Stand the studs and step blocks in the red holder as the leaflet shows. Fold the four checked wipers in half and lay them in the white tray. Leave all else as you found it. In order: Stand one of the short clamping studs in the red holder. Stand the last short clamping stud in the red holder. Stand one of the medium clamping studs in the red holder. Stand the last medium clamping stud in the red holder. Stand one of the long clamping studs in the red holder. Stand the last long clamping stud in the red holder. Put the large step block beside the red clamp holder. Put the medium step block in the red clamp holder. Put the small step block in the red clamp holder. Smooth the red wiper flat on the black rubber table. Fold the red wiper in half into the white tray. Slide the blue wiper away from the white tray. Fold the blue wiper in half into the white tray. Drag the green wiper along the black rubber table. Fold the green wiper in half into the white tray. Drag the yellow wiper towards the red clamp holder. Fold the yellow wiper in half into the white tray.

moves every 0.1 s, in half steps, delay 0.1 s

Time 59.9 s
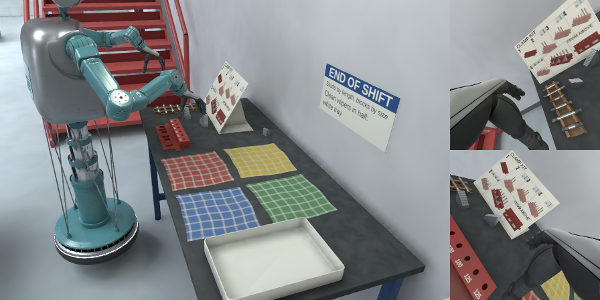C529 R464664634500600500584500555096t515488623i521606624m504606625e404625560 L404643738500600500416500445096t515512623i521394624m504394625e329612771

hold
B501504500
B504515500
B509529500
B513542500
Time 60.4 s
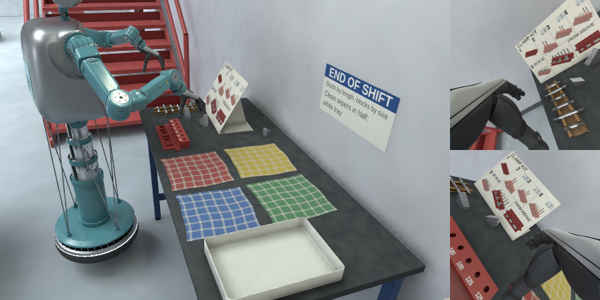C529 R463665637500600500584500555096t515488623i521606624m504606625e404625563 L403643741500600500416500445096t515512623i521394624m504394625e328612774

B516551500
B517556500
B517556500
B516552500
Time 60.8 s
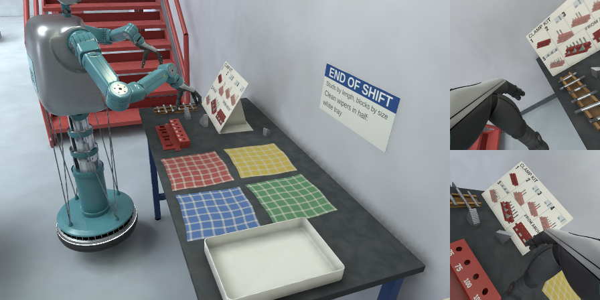C529 R457664660500600500584500555096t515488623i521606624m504606625e398625583 L396643765500600500416500445096t515512623i521394624m504394625e322612795

B514545500
B510534500
B506520500
hold
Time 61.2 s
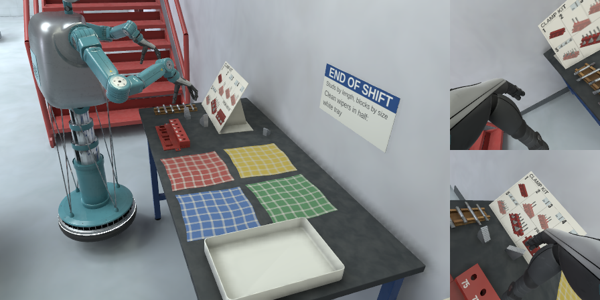C529 R451664679500600500584500555096t515488623i521606624m504606625e392625604 L390644783500600500416500445096t515512623i521394624m504394625e316612815

hold
hold
hold
hold
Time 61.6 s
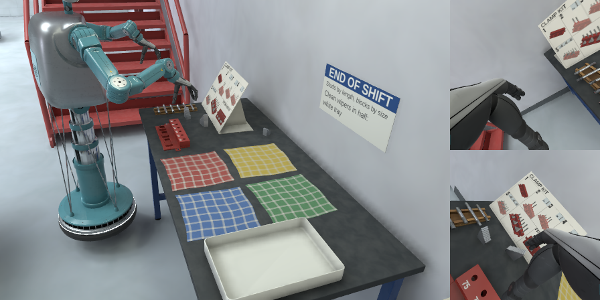C529 R451664679500600500584500555096t515488623i521606624m504606625e391625605 L391643783500600500416500445096t515512623i521394624m504394625e316612816

hold
hold
hold
hold
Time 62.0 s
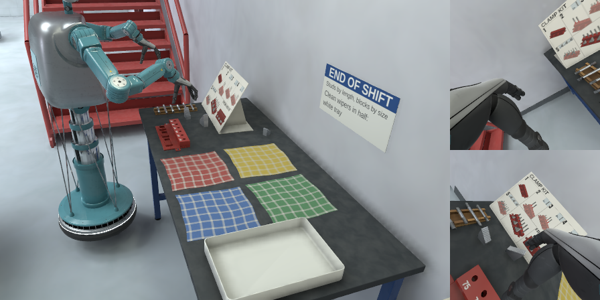C529 R451664679500600500584500555096t515488623i521606624m504606625e391625605 L391643783500600500416500445096t515512623i521394624m504394625e316612816

R497500503
R494502508t500506501i500497501m500498500
R488504514499502499500t500502501i500498501
R484504521499504499500t500504501i500496501m500495500
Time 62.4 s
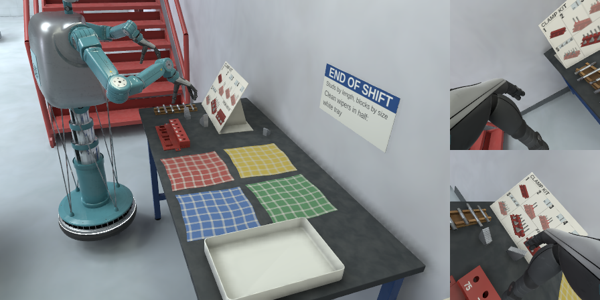C529 R450664680500600500584500555096t515491624i521604625m504605625e391626605 L390643783500600500416500445096t515512623i521394624m504394625e316612817

R476506527497504500500t500504500i500495500m500495500
R472506534497504500500t500507500i500497500m500495500
R466510540497506500500t500505500i500501499m500495500
R464510544499506499500t500505500i500501498m500495500
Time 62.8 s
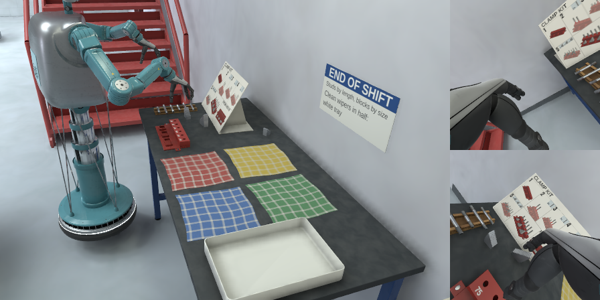C529 R445666686501600498586500552086t515497624i521595627m504600625e392630609 L390643783500600500416500445096t515512623i521394624m504394625e316612817

R463510545497506497500i500497498m500495500
R463510545496506498500t500506500m500495500
R463510545497508500500t500504500i500499499m500495500
R463510545497508500500t500506500i500496500m500495500
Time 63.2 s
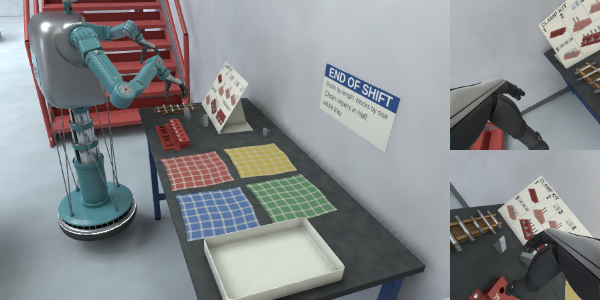C529 R437668695502600496588501548076t515502624i521592625m504594625e391637617 L390643783500600500416500445096t515512623i521394624m504394625e316612816

R461510544496506498500i500495500m500495500
R461508544497506497500t500505500m500495500
R463510542499506499500t500504500i500495500m500495500
R464510544497506500500t500506500m500498500
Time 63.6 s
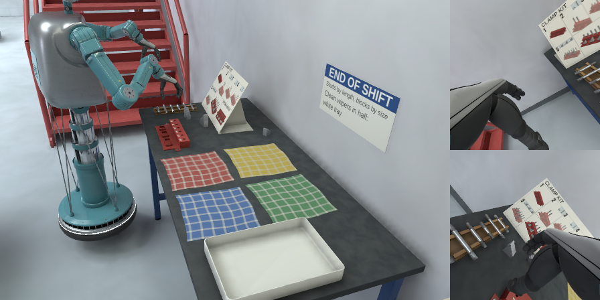C529 R428670706503600494590500543064t515508624i521587625m504587625e390645630 L390643783500600500416500445096t515512623i521394624m504394625e316612817

R464510544496506498500t500515499i500490500m500495499
R463508545496506498500t500504500i500496500m500496500
R461510544497506500500t500502500i500495500m500495500
R463510545497506500500t500500501i500496500m500496501
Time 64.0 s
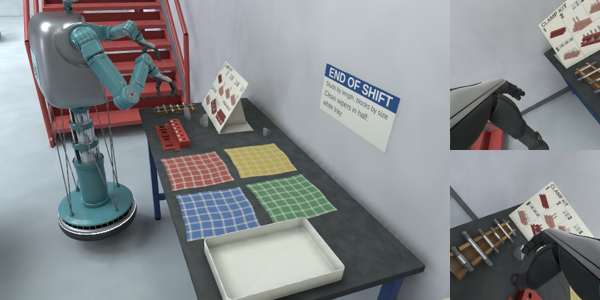C529 R421672715503600491592501538051t515516624i521580625m504582625e388649641 L390643783500600500416500445096t515512623i521394624m504394625e316612816

R463510545497506497500t500502500m500495500
R463510545497506497500t500504500i500495500m500495500
R463510542497506500500t500504500i500496500m500495500e489508550
R466510540497506500500t500503500m500499500
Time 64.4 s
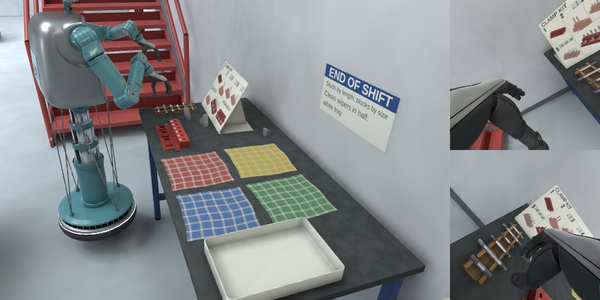C529 R413674724504599489594500534042t515519624i521575625m504576625e385652653 L390643783500600500416500445096t515512623i521394624m504394625e316612816

R472514534499506499500t501512498i500492499m500496499
R476518530499504499500t500503500i500495500m500495500
R482522522t500503500i500495500
R487524515500502500500t499501501m500496501
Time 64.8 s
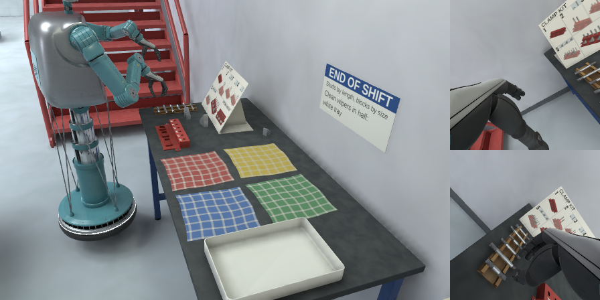C529 R408677730504599487595500531030t516525624i521569625m504572625e383653658 L390643783500600500416500445096t515512623i521394624m504394625e316612816

R493524507t499500500m499500500
R497524503t500508498i500494499m500497499
R499522501500500500500t500502500i500499500m500499500
R500518500t501506499i500496499m500497499
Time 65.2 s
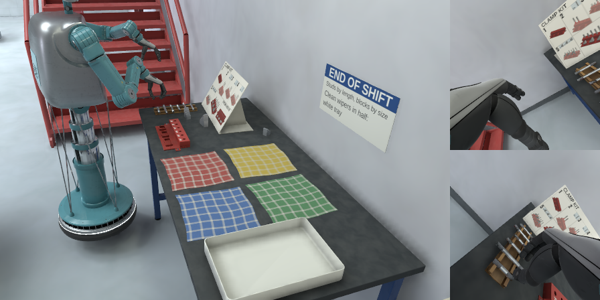C529 R407682731504599487595500530024t515528623i521565625m504569625e381655660 L390643783500600500416500445096t515512623i521394624m504394625e316612816

R500512500t500498501i500502500m500501500
R500506500t500497500i500503500m500499500
Rt500496501
R500502500
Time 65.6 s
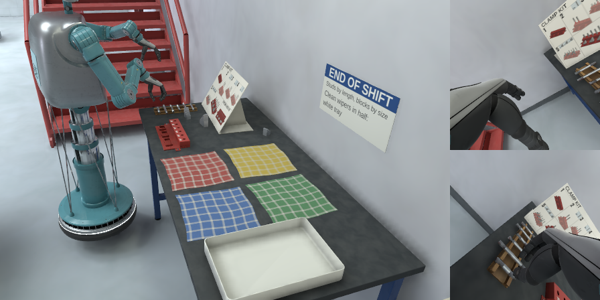C529 R406684731504599487595500530025t515528624i521566625m504568625e380655659 L390643783500600500416500445096t515512623i521394624m504394625e316612817

hold
hold
hold
R500504500500500497500t500503499
R500508500502500493500t500507499i500498500m500499500
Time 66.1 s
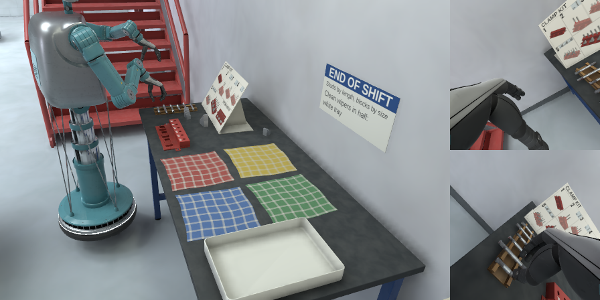C529 R407685731504599487595500530027t515526624i521567625m504567625e380655659 L390643783500600500416500445096t515512623i521394624m504394625e316612817

R497518500503500489500t500501500i500500501m500501500
R496526501506500483500t500504499i500498500m500499500
R496532501507500480500t500498500m500498500
R497534500507500480500t500502500i500497500m500499500
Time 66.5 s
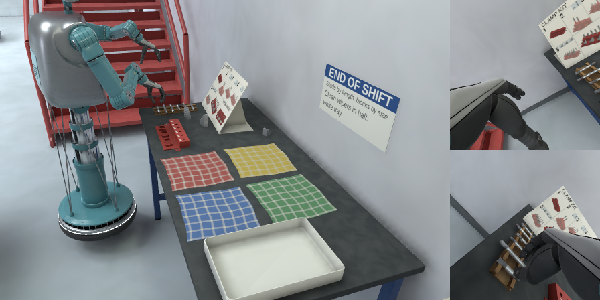C529 R406689732514599490595490530022t515530624i521566625m504567625e378656657 L390643783500600500416500445096t515512623i521394624m504394625e316612817

R497532500505500485500t500506499i500495499m500498500e493504487
R497528500503500489500t501510498i500494498m500498499
R500524500t500497501i500501500m500499500
R500520500
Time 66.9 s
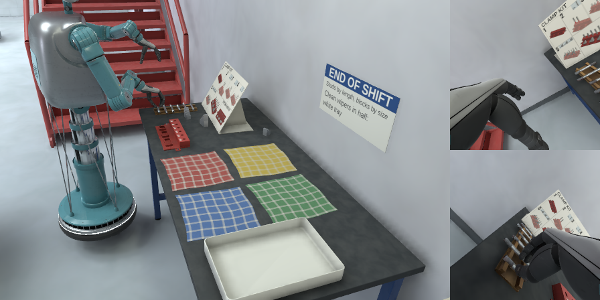C529 R406695732524597493593479530011t516537623i521561624m504565625e376657654 L390643783500600500416500445096t515512623i521394624m504394625e316612817

R500518500m500501501
R500516500
R500512500
Rt500499500
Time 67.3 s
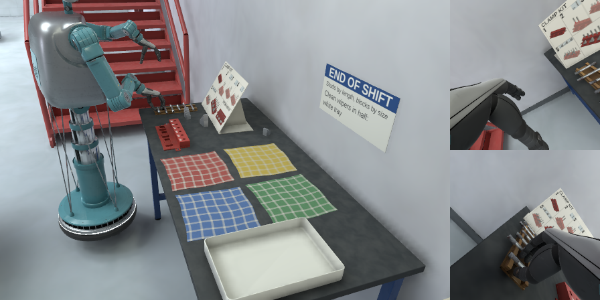C529 R406699732524597493593479530021t515529625i521565625m504566625e375657654 L390643783500600500416500445096t515512623i521394624m504394625e316612817

R500502500
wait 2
Rt500503500i500498500m500497500
Rt500505500i500496500m500495500
Rt500505500m500495500
Rt500505500i500496500m500494500
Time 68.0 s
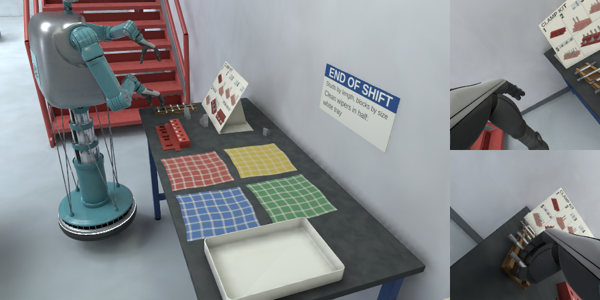C529 R406699732524597493593479530017t515531624i521563625m504563626e375657654 L390643783500600500416500445096t515512623i521394624m504394625e316612817

Rt500504500i500496500m500494500
Rt500505500i500496500m500494500
Rt499500500i500495500m500500499
Rt501511496i500494498m500496497
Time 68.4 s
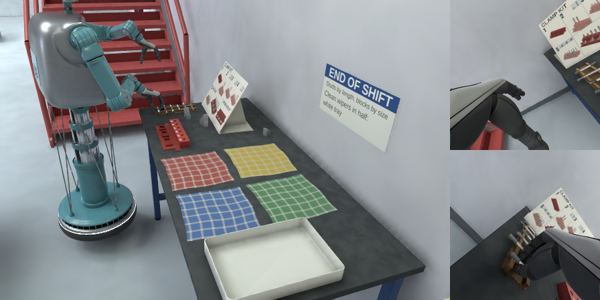C529 R406699732524597493593479530009t515535625i521559625m504558626e375657654 L390643783500600500416500445096t515512623i521394624m504394625e316612817

Rt502522491i500488495m500492496
Rt504530486i499483491m501489495
hold
Rt503528487i499482492m501489495
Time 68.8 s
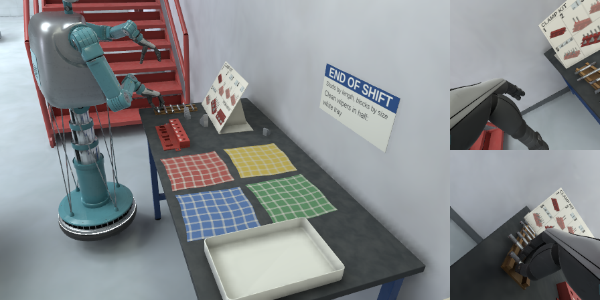C529 R406699732524597493593479530006t516537624i521558625m504557625e375657654 L390643783500600500416500445096t515512623i521394624m504394625e316612817

hold
hold
hold
hold
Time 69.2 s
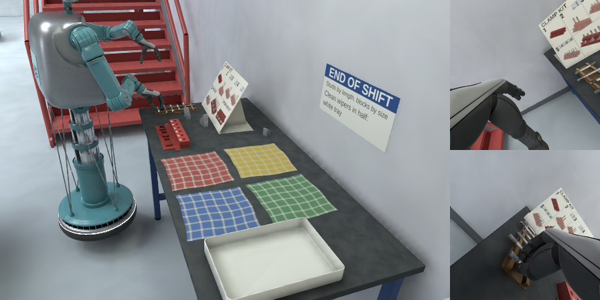C529 R406699732524597493593479530006t516537624i523557625m505557625e375657654 L390643783500600500416500445096t515512623i521394624m504394625e316612817

R500496500
R500492500
R500488500
R500480500
R500474500
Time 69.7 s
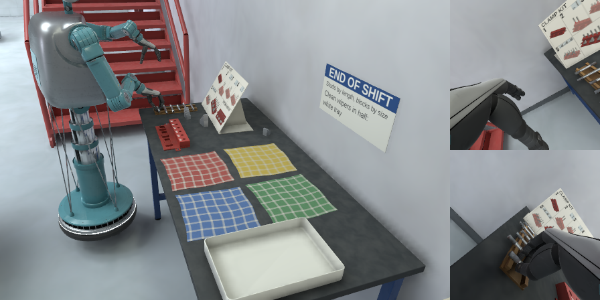C529 R406698732524597493593479530006t516537624i523557625m505558625e375657654 L390643783500600500416500445096t515512623i521394624m504394625e316612817

R500466500
R500462500
R499462501
R499466501e513494505
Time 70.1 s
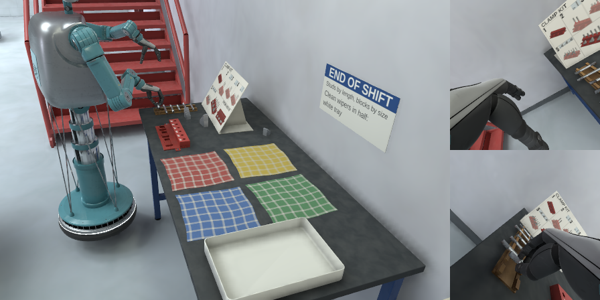C529 R406691732524597493593479530006t516537624i523557625m505558625e376657654 L390643783500600500416500445096t515512623i521394624m504394625e316612817

R500476500
R501484499
hold
hold
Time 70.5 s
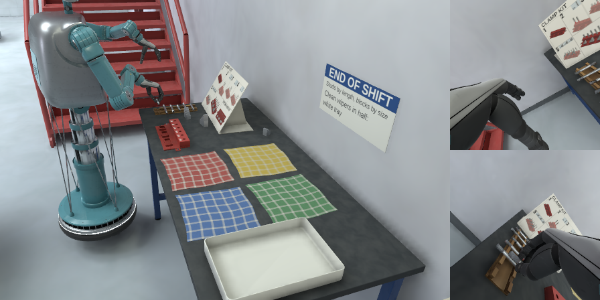C529 R406686732524597493593479530006t516537624i523557625m505558625e378656655 L391643783500600500416500445096t515512623i521394624m504394625e316612817

Rt504528488
hold
hold
R499498501e483508502
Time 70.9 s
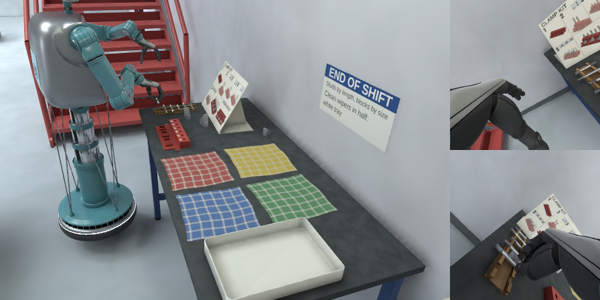C529 R406686732524597493593479530006t516537624i523557625m505557625e378656655 L390643783500600500416500445096t515512623i521394624m504394625e316612817

Re452520504
Re428526507
R500500500e416524509
Re413518515
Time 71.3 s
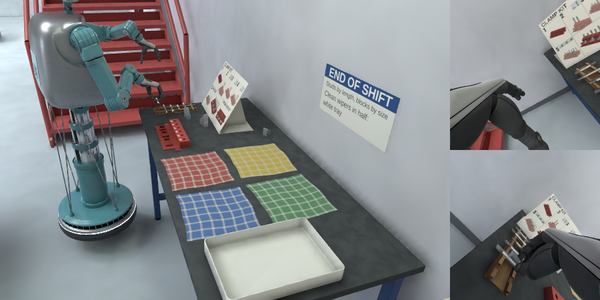C529 R406685732523597493593480530005t517537624i523557625m505557625e369659656 L390643783500600500416500445096t515512623i521394624m504394625e316612817

Re413512517
R500500497501500499500e442506510
R503498494504502499500e482502495
R507494490510502499500e509502481
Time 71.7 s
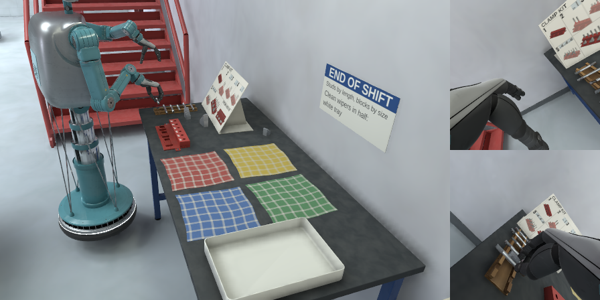C529 R406686732523597493593480530005t517537624i523557625m505557625e353662659 L390643783500600500416500445096t515512623i521394624m504394625e316612817

R509492483513504499500e517500471
R509490478517506501500e510500464
R514486474521506500500
R517484468527508500500
